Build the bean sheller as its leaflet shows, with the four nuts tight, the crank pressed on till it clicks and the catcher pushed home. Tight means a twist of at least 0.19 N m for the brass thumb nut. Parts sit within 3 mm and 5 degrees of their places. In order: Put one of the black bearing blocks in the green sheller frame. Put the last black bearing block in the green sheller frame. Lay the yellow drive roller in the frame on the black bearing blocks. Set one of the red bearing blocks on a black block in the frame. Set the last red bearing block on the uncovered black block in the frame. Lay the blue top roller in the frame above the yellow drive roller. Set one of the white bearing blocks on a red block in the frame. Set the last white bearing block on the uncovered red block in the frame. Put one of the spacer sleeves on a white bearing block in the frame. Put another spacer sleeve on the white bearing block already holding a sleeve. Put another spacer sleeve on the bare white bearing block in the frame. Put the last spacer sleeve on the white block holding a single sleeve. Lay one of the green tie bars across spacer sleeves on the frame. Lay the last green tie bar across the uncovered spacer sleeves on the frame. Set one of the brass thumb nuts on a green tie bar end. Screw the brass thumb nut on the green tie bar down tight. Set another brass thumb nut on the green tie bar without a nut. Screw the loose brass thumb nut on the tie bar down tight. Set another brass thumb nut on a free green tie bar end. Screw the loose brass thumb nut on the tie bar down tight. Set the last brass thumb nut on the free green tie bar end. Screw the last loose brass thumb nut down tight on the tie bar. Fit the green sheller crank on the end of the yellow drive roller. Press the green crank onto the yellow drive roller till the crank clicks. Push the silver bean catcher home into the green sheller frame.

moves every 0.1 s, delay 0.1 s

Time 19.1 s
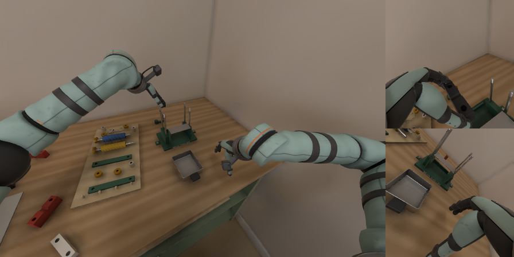C539 R530591322500600500476500597080t513490603i520589604m506590605e611552294 L468559370546586520541500409070t513502605i519419605m505420605e414548284

L500500499504500499500
L500504499505499499500
L500510498
L500514498
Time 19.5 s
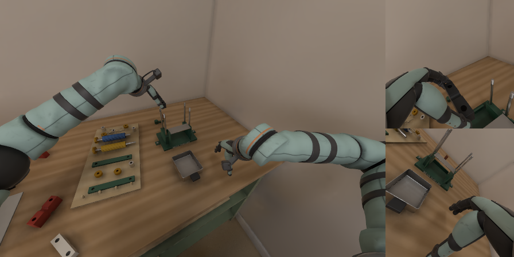C539 R530591322500600500476500597080t513490603i520589604m506590605e611552294 L468561370547585525541504409070t513502605i519419605m505420605e412550283

L500515498
L500513498
L499509498
L499505498
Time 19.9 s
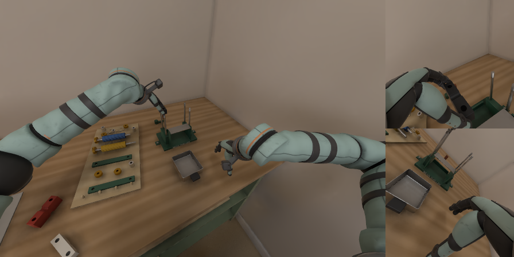C539 R530591322500600500476501597080t513490603i520589604m506590605e611552294 L469568370547585525541504409070t513502605i519419605m505420605e411555283

hold
Lt499480501i500512501m501511500
hold
hold
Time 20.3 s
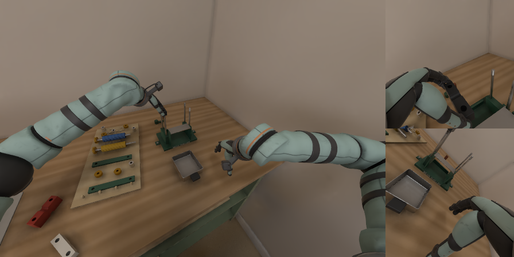C539 R530591322500600500476500597080t513490603i520589604m506590605e611552294 L468569370547585525541504409070t512502605i520420605m505420606e411556282

hold
hold
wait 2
L499501498t502480501m499511499
L499504498499499500500
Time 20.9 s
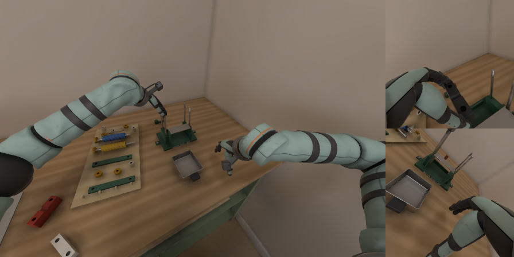C539 R530591322500600500476500597080t513490603i520589604m506590605e611552294 L468569370547585525541504409070t511502605i520420605m506420606e411556282

L499505499
L500505499
L500505498
L499504498
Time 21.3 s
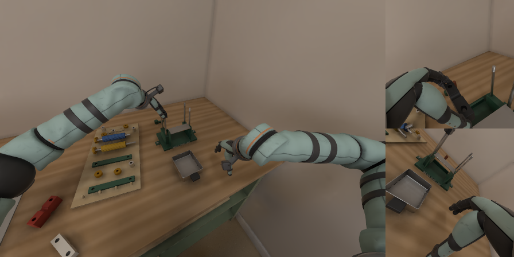C539 R530591322500600500476500597080t513490603i520589604m506590605e611552294 L468572370546585524542503409070t512503605i520420605m505421606e411557282

L499502498
hold
hold
L500499499
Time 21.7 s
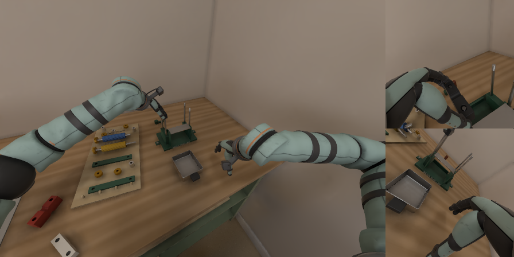C539 R530591322500600500476500597080t513490603i520589604m506590605e611553294 L468573370547585525542503409070t513503605i520419605m506420605e411558282

L500498499499500500500
hold
L500499499499500500500
L499500499
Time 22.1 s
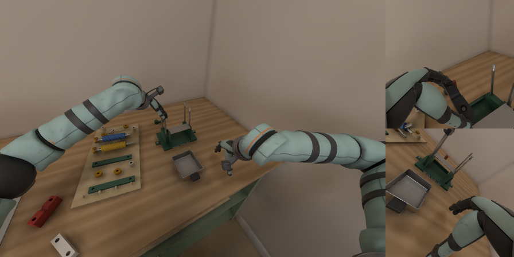C539 R530591322500600500476500597080t513490603i520589604m506590605e611553294 L469573370546585524542503409070t513503605i520420605m506420605e411557282

hold
hold
L498500499
L499500498
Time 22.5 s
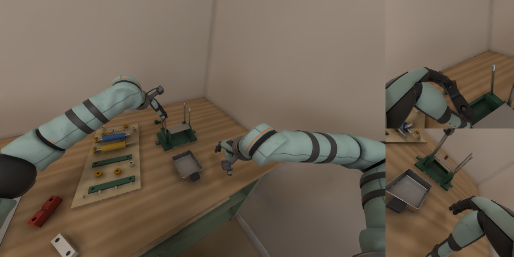C539 R530591322500600500476500597080t513490603i520589604m506590605e611553295 L468573370546585524542502409070t513503605i520420605m506421605e412557283

hold
hold
L500498498
hold
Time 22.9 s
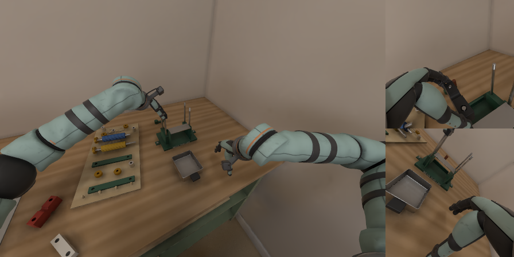C539 R530591322500600499476501597080t513490603i520589604m506590605e611552294 L468573370546585524542502409070t513503605i520420605m505421605e411558282

hold
L499499498
hold
hold
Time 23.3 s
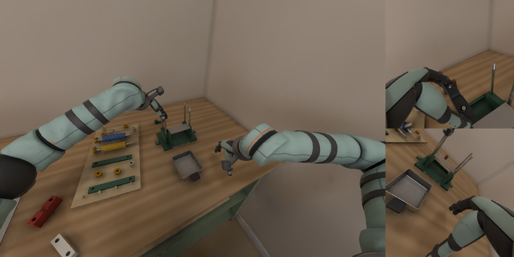C539 R530591322500600500476500597080t513490603i520589604m506590605e611552294 L468573370546585524542502409070t513503605i520420605m505421605e412558282

hold
L499510498500500501500
L499522498
L499527498500500501500
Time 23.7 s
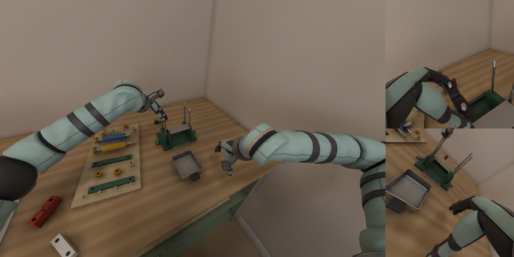C539 R530591322500600500476500597080t513490603i520589604m506590605e611552294 L468577370546586524542502409070t513503605i520420605m505421605e411559282

L499527498499500502500
L499522498
L499518498
L499517498501500499500
